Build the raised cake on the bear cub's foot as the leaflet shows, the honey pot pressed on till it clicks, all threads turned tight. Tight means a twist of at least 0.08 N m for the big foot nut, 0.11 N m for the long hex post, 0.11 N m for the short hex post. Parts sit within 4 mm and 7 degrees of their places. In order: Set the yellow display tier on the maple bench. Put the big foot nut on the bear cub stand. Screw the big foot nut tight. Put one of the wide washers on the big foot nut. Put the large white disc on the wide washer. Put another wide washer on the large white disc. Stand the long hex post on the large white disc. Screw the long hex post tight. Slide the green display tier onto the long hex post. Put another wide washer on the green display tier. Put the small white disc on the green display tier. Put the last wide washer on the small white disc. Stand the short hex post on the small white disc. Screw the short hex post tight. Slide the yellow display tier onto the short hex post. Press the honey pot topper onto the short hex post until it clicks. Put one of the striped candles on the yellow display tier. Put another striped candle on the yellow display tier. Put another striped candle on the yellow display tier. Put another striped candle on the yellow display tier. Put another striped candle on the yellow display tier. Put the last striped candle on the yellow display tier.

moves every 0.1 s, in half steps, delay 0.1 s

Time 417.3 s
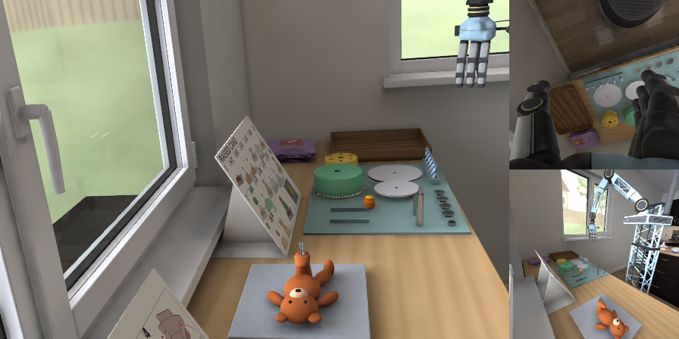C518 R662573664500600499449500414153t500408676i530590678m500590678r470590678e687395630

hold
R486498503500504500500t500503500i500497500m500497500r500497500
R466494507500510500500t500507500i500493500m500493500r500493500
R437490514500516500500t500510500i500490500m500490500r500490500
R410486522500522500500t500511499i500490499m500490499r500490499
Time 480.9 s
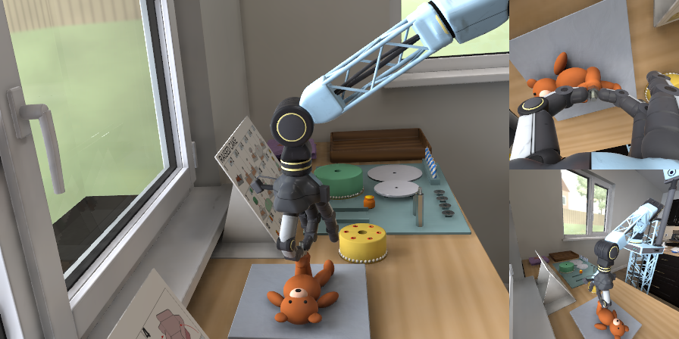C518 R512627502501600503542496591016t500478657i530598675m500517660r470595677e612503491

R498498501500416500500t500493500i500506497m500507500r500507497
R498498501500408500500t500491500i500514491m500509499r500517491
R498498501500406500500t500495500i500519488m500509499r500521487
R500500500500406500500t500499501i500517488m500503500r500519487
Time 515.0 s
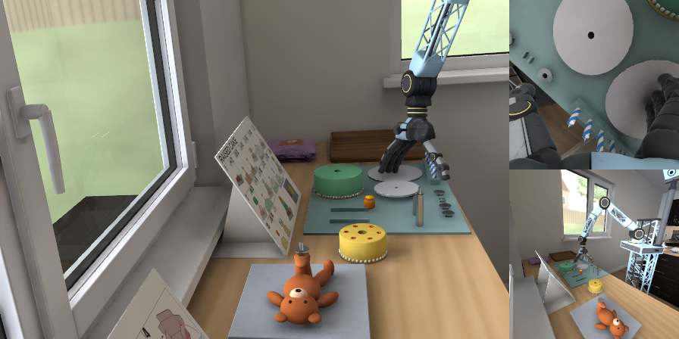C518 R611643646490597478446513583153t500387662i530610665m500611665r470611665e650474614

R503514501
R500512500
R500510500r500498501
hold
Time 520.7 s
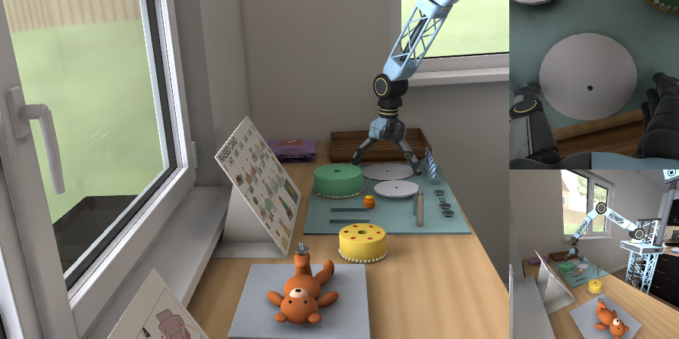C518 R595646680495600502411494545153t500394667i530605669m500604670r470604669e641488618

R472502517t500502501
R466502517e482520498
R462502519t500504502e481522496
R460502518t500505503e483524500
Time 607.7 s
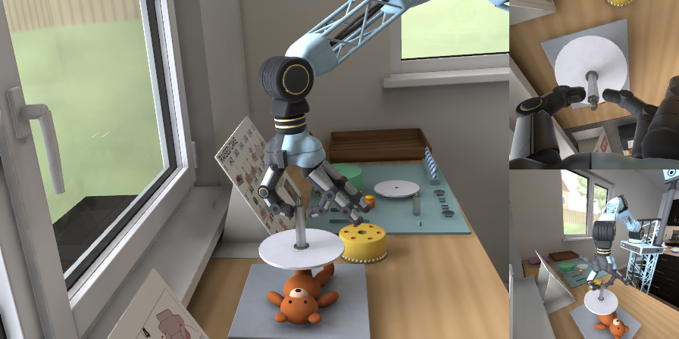C518 R512607502505600498590495456026t500475658i530625657m500523660r470624657e607492545

R502500499500506500500
R502498499500506500500t500504500m500495500
R500500500500506500500t500498500m500495501
R500500500500506500500
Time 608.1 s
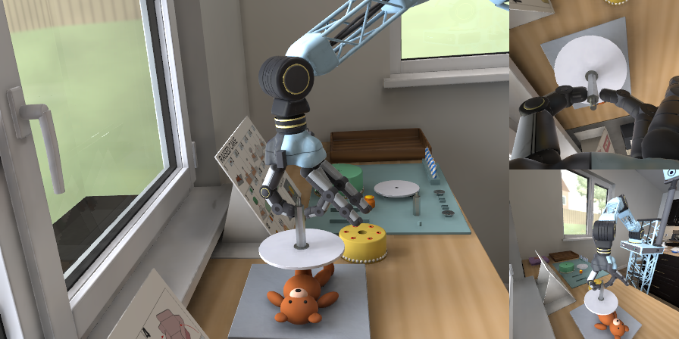C518 R512607501505600498588495453017t500478658i530625657m500518660r470624657e607492545

R502500499500506500500m500495500
R500498500500510500500m500494500
R500500500500526500500
R498500501500544500500t500506497i500497502m500492495r500498502
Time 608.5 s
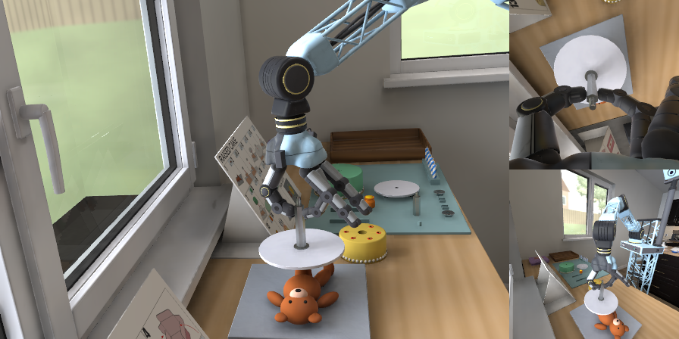C518 R512607501504600497583495444015t500476658i530625657m500514661r470624657e607491544

R498500501500568500500t500512494i500493506m500484489r500493506
R498500501500586500500t500516492i500493506m500478485
R498498501500596500500i500492506m500479486r500493506
R498496501498596501500t500515493i500492506m500478486r500492506
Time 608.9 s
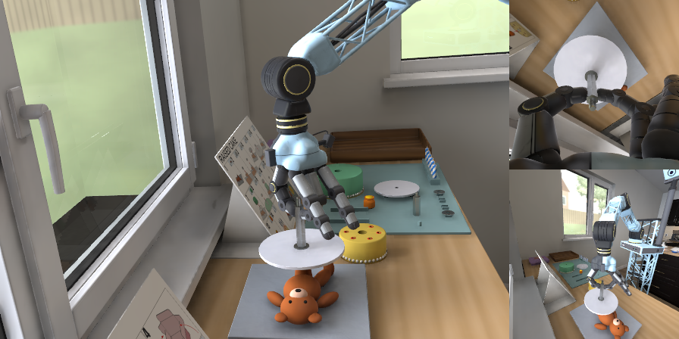C518 R512607501502600496540495408011t500479657i530618663m500513660r470618663e609488540

R498496501498596501500i500492506r500492506
R498496501500596500500i500492505r500492506
R500498500500594500500i500492505r500492505
R500498500500594500500i500492505m500477485r500495503
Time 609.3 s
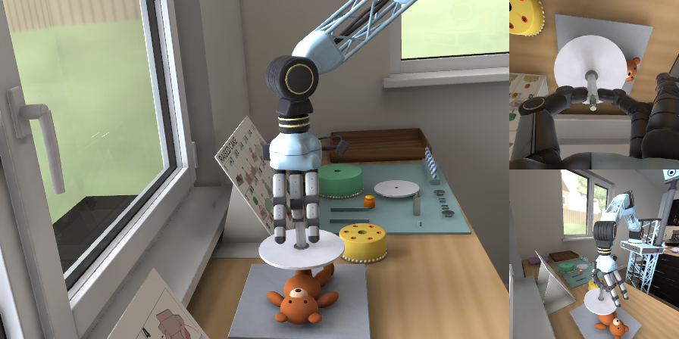C518 R511607501499600495472495404011t500479657i530607670m500513660r470609670e611484534

R500498500498596501500i500492505r500498501e512484454
R500498500498596501500i500492504r500497502
R500498500500594500500r500496502
R500498500500594500500
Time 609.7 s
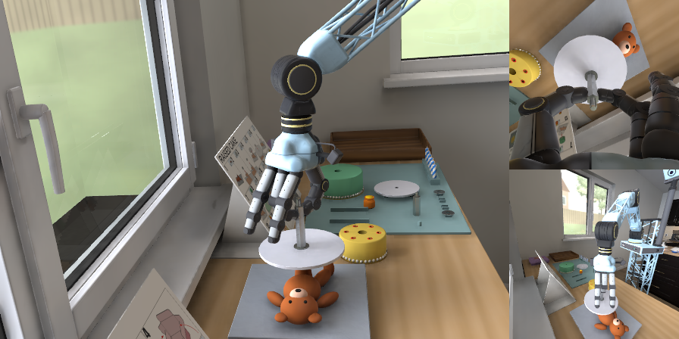C518 R511607502496600497417495444011t500479657i530598675m500513660r470604672e613482525

R500498500500596500500i500496501
R500498500500596500500r500497501
R500498500500594500500r500496502
R502498499500594500500
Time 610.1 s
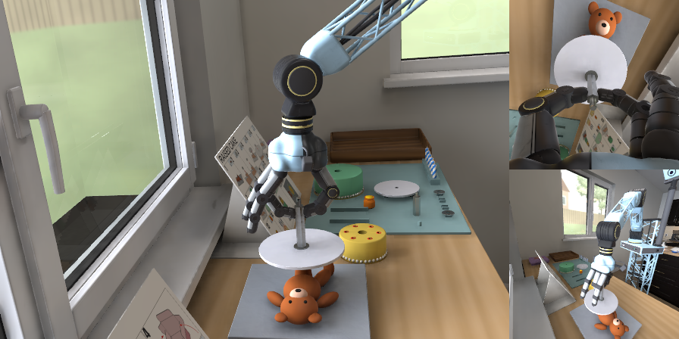C518 R511607502495600501401495510011t500479657i530594676m500513660r470600674e615482515

R502498499500596500500r500496502
R502498499500596500500
R502498499500594500500
R502498499500594500500
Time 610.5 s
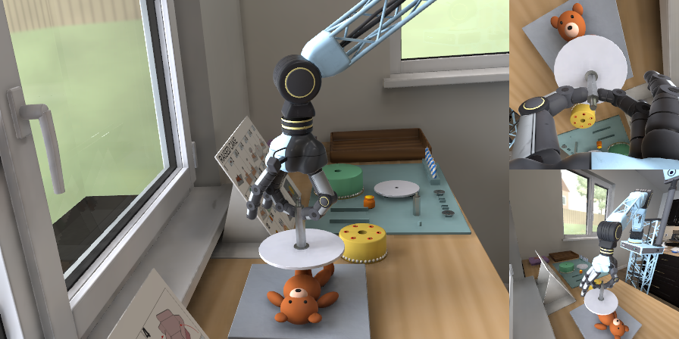C518 R511607503496600504430495571011t500479657i530594676m500513660r470596676e616484507

R502498499500596500500
R501498497500596500500
R501498497500594500500e501524459
R501498497500594500500
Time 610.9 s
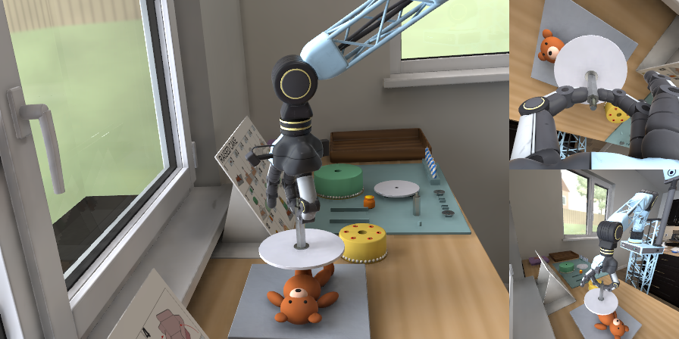C518 R511607503499600505492495600011t500479657i530594676m500513660r470596676e617488499

R501498497499596498500
R501498497499596498500
R501498497500596500500
R501498497500594500500
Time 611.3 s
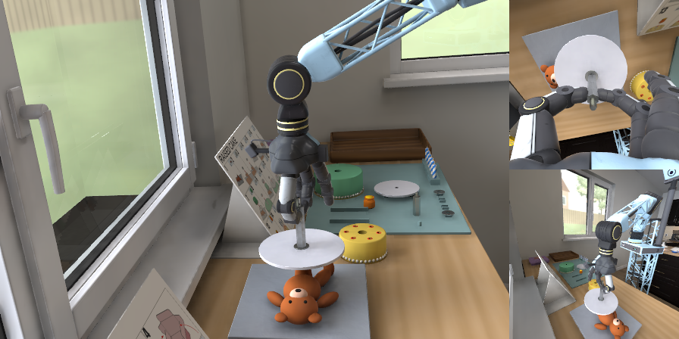C518 R512607503503600504557495582011t500480657i530594676m500513660r470596676e616493494

R501498497500594500500
R501498497499592498500
R501498497500574500500
R499498498500550500500
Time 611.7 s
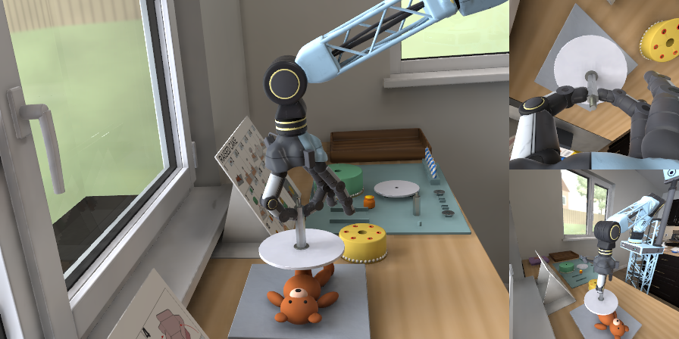C518 R512607502505600502594495533011t500479658i530594676m500513660r470596676e616496490

R500498500500526500500
hold
hold
Rm500478486r500498500
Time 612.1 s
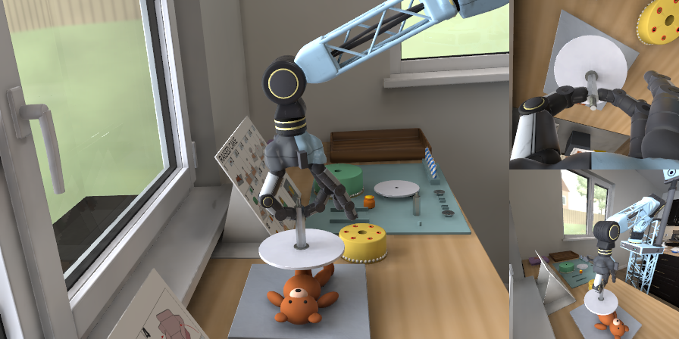C518 R512607502505600502597495522011t500479658i530594676m500513661r470596676e616496490

R500498500500498500500t500506497m500489494r500499500
R500498500500496500500t500499500m500499500r500501500
R500498500500494500500m500500501
R500500500500488500500m500500499
R500502500500472500500t500499499m500500499
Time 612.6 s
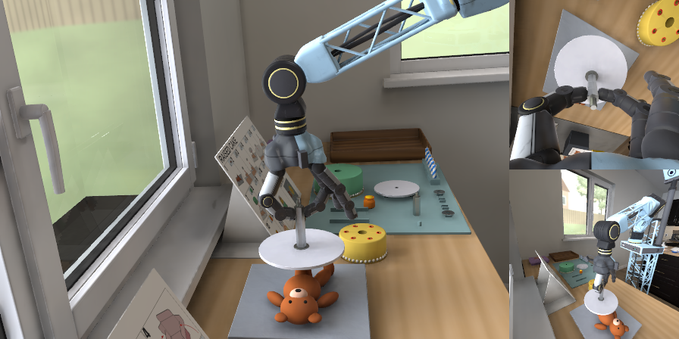C518 R512607502505600502597495525014t500478658i530594676m500515662r470597676e616496490

R501500502500454500500t500499500i500504498m500501499r500503498e499496503
R501500502500432500500t500494500i500507497m500506499r500506496
R501500502500414500500t500493500i500515492m500510499r500515491
R499500503500406500500t500494500i500521488r500516490
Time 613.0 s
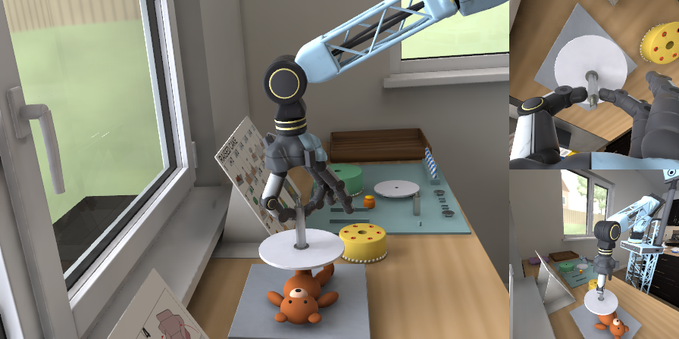C518 R512607502504600503580495560020t500475658i530599674m500519660r470600674e616494492

R499498503500406500500t500498500i500519488m500504500r500516489
R498498501500406500500t500501500i500515489r500513490
R498498501501404502500t500503500i500508493m500499500r500510492
R500498500501404502500i500505496m500499500
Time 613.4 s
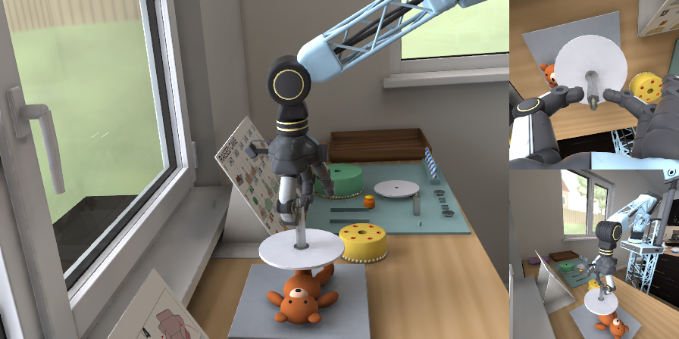C518 R511607503502600505523495597030t500472658i530620660m500525660r470619661e616490497

R500500500500406500500i500503498m500499500r500504497
R498498501500406500500i500502499
R498500501500406500500
R500498500500410500500
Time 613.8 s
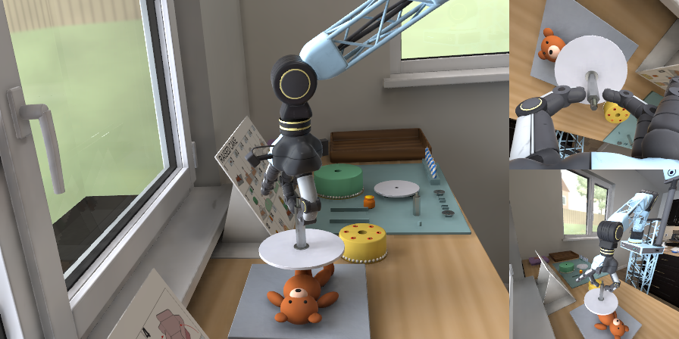C518 R511607503498600505456495590027t500474658i530625657m500524660r470624657e616486504

R502498499500426500500e500486523
R500500500500448500500
R499500498500474500500
R498500501500492500500
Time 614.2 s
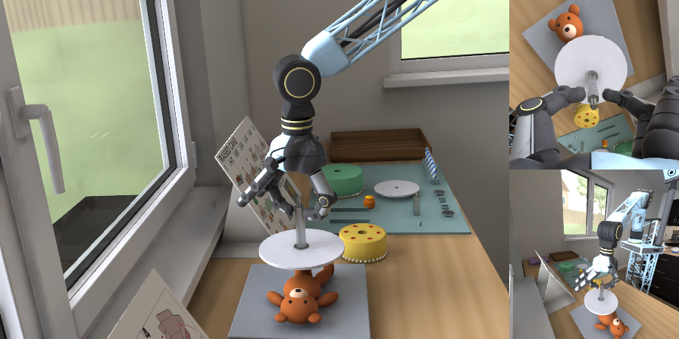C518 R511607502496600503419495559027t500474658i530624658m500524660r470624657e616484508

R501498502
hold
Rt500501500m500498500
R501500502500502500500t500504500m500495500
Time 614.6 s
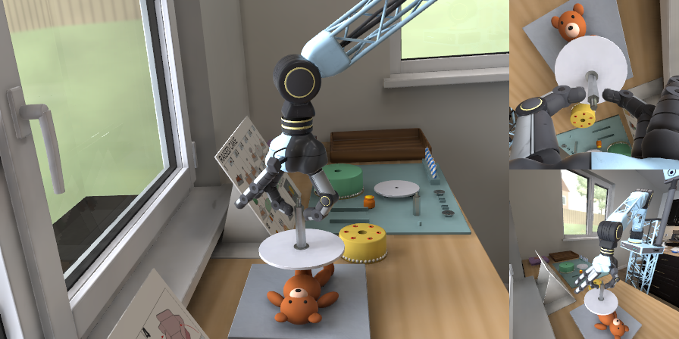C518 R511607502496600503419495558026t500474658i530624658m500523660r470624657e616484508

R501500504500504500500
R501500504500506500500t500504500m500495500
R501500502498506501500t500504500m500495500
R501500502500506500500t500498500m500495500
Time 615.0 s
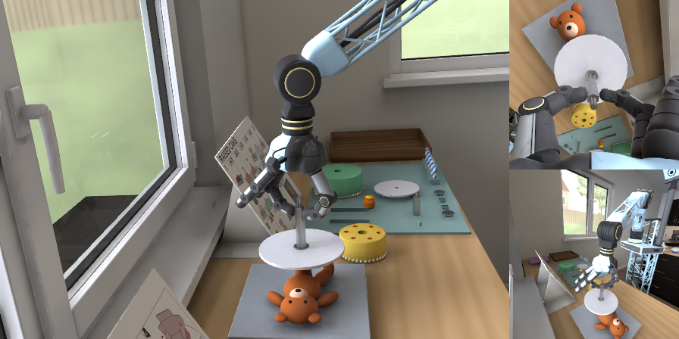C518 R511607503496600503421495561017t500478658i530624658m500518660r470624657e616484508

R499500503500506500500t500498500m500495500
R498500501500506500500t500500499m500499500
R500500500500510500500t500506497i500499501m500493496r500497502
R502500499500532500500t500512494i500496504m500485491r500493506
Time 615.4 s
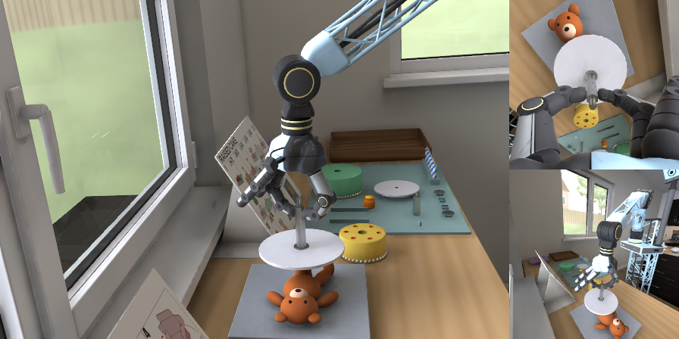C518 R511607503496600503424495565014t500477658i530624658m500514660r470624658e616484507

R502500499500556500500t500516492i500492507m500479486r500492506
R502498499500568500500i500491507m500480487r500492506
R500498500500566500500t500515492i500492506m500479487r500492506
R500498500500542500500i500492506r500492505
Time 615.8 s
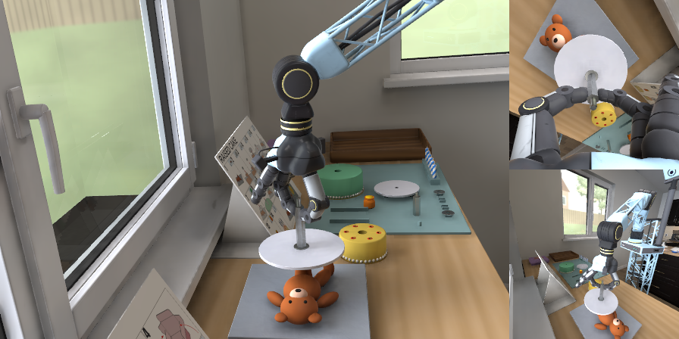C518 R511607503498600505458495591012t500479657i530614666m500514659r470614665e616486502

R500498500501518502500i500492505r500492505
Ri500492505m500478487r500492505
Ri500496503r500492505
Ri500495503r500492504
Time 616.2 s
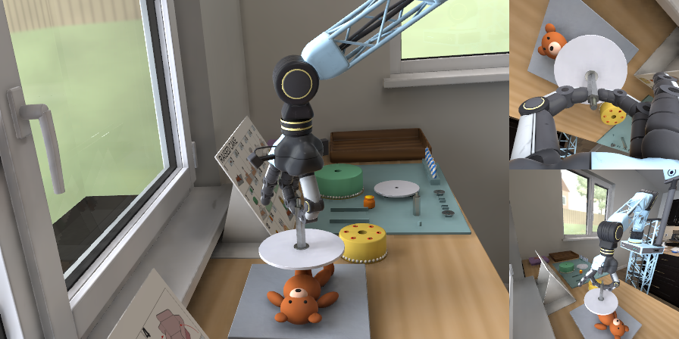C518 R511607503498600505465495593012t500479657i530606671m500514659r470605671e617486501

Ri500496502r500492504
Rt500511494i500499500m500483490r500495503
Rt500504498i500503498m500494497r500502500
Rt500499500i500504498m500499500r500505498
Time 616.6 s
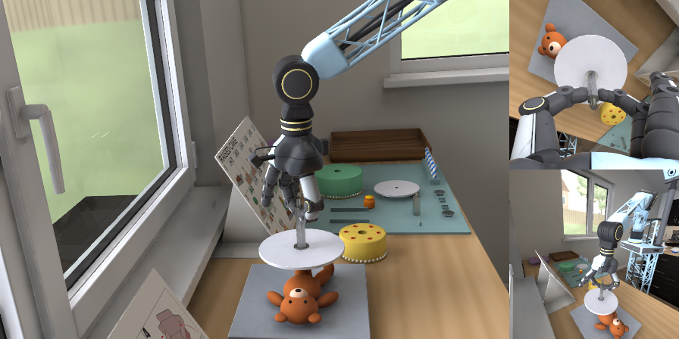C518 R511607503498600505464495593012t500479657i530604672m500514660r470599674e617486501

Rm500501500
Rt500499500
R501500502t500499500m500501500r500501499
Rt500497499m500502499
Rt500494500i500506496m500508500r500507495
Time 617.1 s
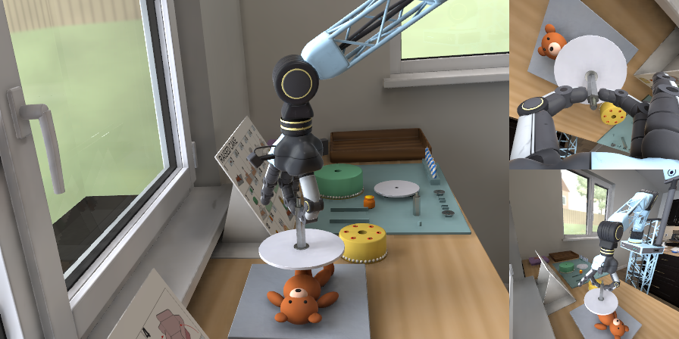C518 R511607503498600505465494594017t500477658i530606671m500517660r470603672e617486501

Rt500493501i500511492r500514491
Rt500497500i500514489r500517489
Rt500501500i500510492m500502500r500514490
Ri500508493r500508493
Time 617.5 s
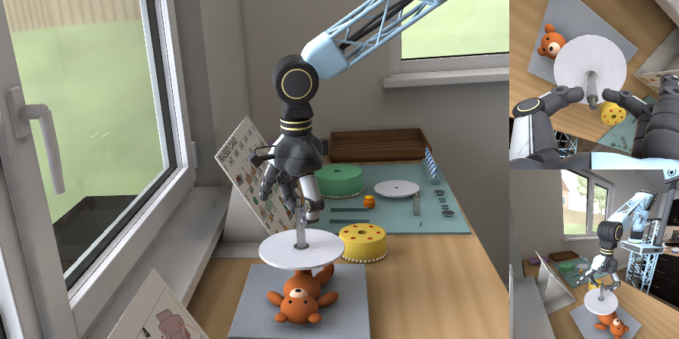C518 R511607503498600505465494594029t500472658i530619662m500524660r470620661e617486501

Ri500505496r500505496
Ri500504497
hold
hold
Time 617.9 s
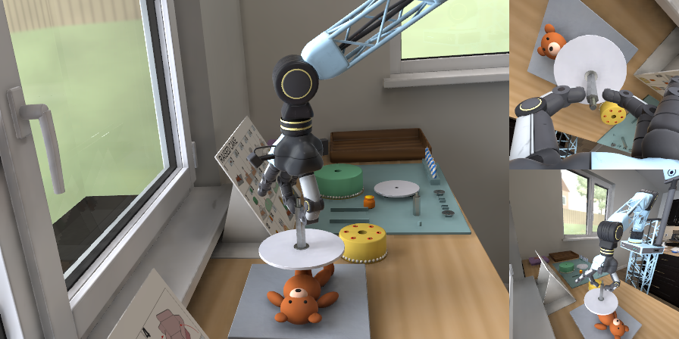C518 R511607503498600505465494594027t500474658i530625657m500524660r470625657e617486501

R500480500
R500458500
R501432502
R504426511
R514446546499502498500
